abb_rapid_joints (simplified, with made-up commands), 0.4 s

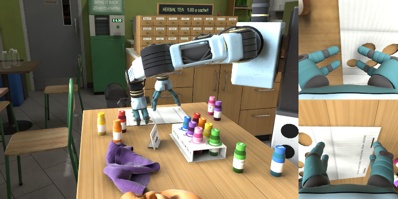R joints 83 11 -101 80 -91 83 30, 447 -6 35, -10 -8 -99, -76 -64 12, 112, tips 19 -63 132, 19 66 131, -19 66 131, -19 -62 133. L joints 80 46 -102 93 -90 71 -3, 464 198 1, -10 -9 -99, 65 -76 0, 36, tips 19 26 111, 19 -26 110, -19 -26 110, -19 26 110. Torso joints 657. Base. Camera -74 1094 436, 47 -83 -29, -87 -49 0
T_ROB_R: MoveAbsJ [82.9,10.7,-100.8,80.2,-91.3,82.8,29.6], v10, fine, tool0;
T_ROB_R: g_MoveTo 111.7;
T_ROB_R: Set_thumb [18.7,-63.2,132.2];
T_ROB_R: Set_index [18.6,65.8,131.2];
T_ROB_R: Set_middle [-18.6,65.8,131.2];
T_ROB_R: Set_ring [-18.6,-62.2,132.7];
T_ROB_L: MoveAbsJ [80.0,46.3,-102.3,93.1,-90.0,71.0,-3.4], v10, fine, tool0;
T_ROB_L: g_MoveTo 36.1;
T_ROB_L: Set_thumb [18.6,26.2,110.6];
T_ROB_L: Set_index [18.6,-26.1,110.4];
T_ROB_L: Set_middle [-18.6,-25.9,110.2];
T_ROB_L: Set_ring [-18.6,25.6,109.9];
Set_torso [657.2];
Set_base [0.0,0.0,0.0];

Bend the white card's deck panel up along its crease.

T_ROB_R: MoveAbsJ [80.7,9.5,-102.1,77.5,-92.5,81.0,28.6], v50, fine, tool0;
T_ROB_R: Set_thumb [19.1,-65.4,130.8];
T_ROB_R: Set_index [18.6,65.7,131.2];
T_ROB_R: Set_middle [-18.6,65.7,131.2];
T_ROB_R: Set_ring [-18.6,-65.4,131.2];
T_ROB_L: MoveAbsJ [79.2,45.7,-102.5,91.8,-90.1,70.3,-4.0], v20, fine, tool0;
T_ROB_L: Set_thumb [18.6,25.8,110.3];
T_ROB_L: Set_index [18.6,-26.0,110.1];
T_ROB_L: Set_middle [-18.6,-26.0,110.1];
T_ROB_L: Set_ring [-18.6,26.0,109.8];
Set_base [0.2,0.0,0.0];
